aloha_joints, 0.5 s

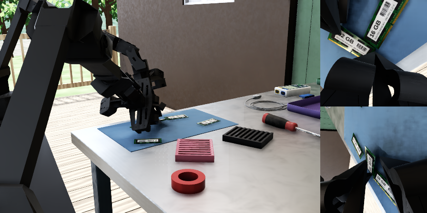R joints 58 46 66 -44 26 -52, 471 73 25, 63 44 -64, -32 -61 -73, 22. L joints 35 31 85 12 50 64, 474 138 12, 13 -28 -95, -55 78 -30, 0. Camera 101 -770 313, 40 88 -26, 91 -42 -2
[0.617, 0.539, 1.476, 0.202, 0.867, 1.116, 0.00, 1.014, 0.809, 1.161, -0.770, 0.457, -0.911, 0.33]

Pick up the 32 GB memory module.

[0.617, 0.539, 1.475, 0.202, 0.867, 1.116, 0.00, 1.014, 0.845, 1.109, -0.778, 0.466, -0.916, 0.33]
